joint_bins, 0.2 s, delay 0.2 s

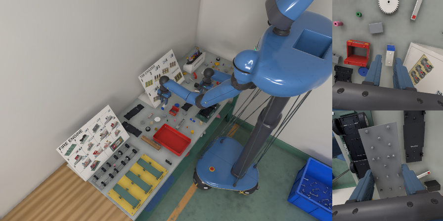R joints -31 -2 109 0 -107 121, 371 -39 116, 0 0 -100, 100 0 0, 57. L joints -3 26 68 -1 -94 -86, 590 196 93, 1 2 -100, 100 3 1, 27. Torso joints 799. Base. Camera -119 1117 1444, 37 -50 -78, -80 -60 0

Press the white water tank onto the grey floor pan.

128 128 128 128 128 130 128 127 130 121 128 133 129 73 128 128 128 128
